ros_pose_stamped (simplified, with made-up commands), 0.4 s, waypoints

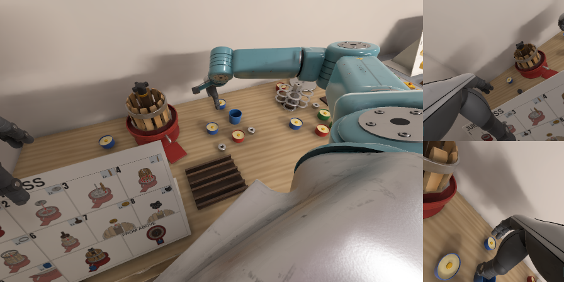R 496 -428 986, -6 -14 -99, 90 -43 1, 70, tips 15 5 124, 21 90 125, 4 90 125. L 400 70 1184, 0 1 -100, -99 16 0, 96, tips 15 12 123, 21 -106 124, 4 -106 125. Base. Head -43 52. Camera 107 -52 1407, 45 -42 -78, -68 -73 0
right_pose: {position: {x: 0.4955, y: -0.4277, z: 0.9859}, orientation: {x: 0.844, y: 0.531, z: -0.063, w: 0.043}}
right_gripper: {position: 0.0701}
right_thumb: {thumb_x: 0.0150, thumb_y: 0.0046, thumb_z: 0.1243}
right_index: {index_x: 0.0209, index_y: 0.0896, index_z: 0.1255}
right_middle: {middle_x: 0.0044, middle_y: 0.0898, middle_z: 0.1252}
left_pose: {position: {x: 0.3995, y: 0.0697, z: 1.1844}, orientation: {x: -0.646, y: 0.763, z: 0.004, w: 0.002}}
left_gripper: {position: 0.0960}
left_thumb: {thumb_x: 0.0152, thumb_y: 0.0120, thumb_z: 0.1231}
left_index: {index_x: 0.0212, index_y: -0.1057, index_z: 0.1242}
left_middle: {middle_x: 0.0041, middle_y: -0.1062, middle_z: 0.1253}
base: {forward: 0.0000, left: 0.0000, turn_left: 0.000}
head: {pan: -0.752, tilt: 0.901}

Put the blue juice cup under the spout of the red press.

right_pose: {position: {x: 0.4461, y: -0.5099, z: 0.9230}, orientation: {x: 0.793, y: 0.601, z: -0.080, w: 0.064}}
right_thumb: {thumb_x: 0.0151, thumb_y: 0.0049, thumb_z: 0.1243}
right_index: {index_x: 0.0209, index_y: 0.0903, index_z: 0.1255}
right_middle: {middle_x: 0.0044, middle_y: 0.0896, middle_z: 0.1252}
left_pose: {position: {x: 0.3997, y: 0.0696, z: 1.1844}, orientation: {x: -0.647, y: 0.762, z: 0.005, w: 0.002}}
head: {pan: -0.750, tilt: 0.900}
